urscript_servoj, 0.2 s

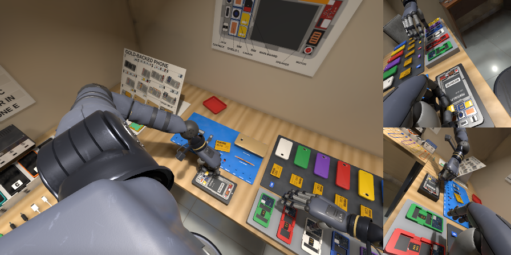R joints 26 25 -35 85 84 -76 -73, 460 -65 89, -4 26 -97, -13 96 26, 96, tips 15 -12 123, 21 106 124, 4 106 125, -13 107 122, -28 104 102. L joints 12 69 -53 110 89 -35 -46, 336 248 45, -10 -6 -99, -43 90 -1, 1, tips 17 -34 106, 18 -56 108, 7 -43 71, -10 -41 63, -22 -40 56. Torso joints 815. Base. Head 51 51. Camera 98 59 716, 39 49 -78, 78 -62 0
servoj([0.4555, 0.4362, -0.6143, 1.4853, 1.4582, -1.3258, -1.2764]) # right
rq_move(0) # right
set_thumb([0.015, -0.012, 0.123]) # right
set_index([0.021, 0.106, 0.124]) # right
set_middle([0.004, 0.106, 0.125]) # right
set_ring([-0.013, 0.107, 0.122]) # right
set_little([-0.028, 0.104, 0.102]) # right
servoj([0.2115, 1.2065, -0.9231, 1.9207, 1.5508, -0.6156, -0.7984]) # left
rq_move(253) # left
set_thumb([0.017, -0.034, 0.106]) # left
set_index([0.018, -0.056, 0.108]) # left
set_middle([0.007, -0.043, 0.071]) # left
set_ring([-0.010, -0.041, 0.063]) # left
set_little([-0.022, -0.040, 0.056]) # left
set_torso([0.815])
set_base([0.000, 0.000, 0.0000])
set_head([0.8980, 0.8907])

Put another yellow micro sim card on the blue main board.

servoj([0.1837, 1.1734, -0.9444, 1.9146, 1.4856, -0.5702, -0.7665]) # left
rq_move(255) # left
set_thumb([0.018, -0.036, 0.105]) # left
set_index([0.019, -0.055, 0.107]) # left
set_middle([0.006, -0.043, 0.071]) # left
set_little([-0.021, -0.040, 0.056]) # left
set_base([0.000, 0.000, 0.0005])
set_head([0.8956, 0.8905])
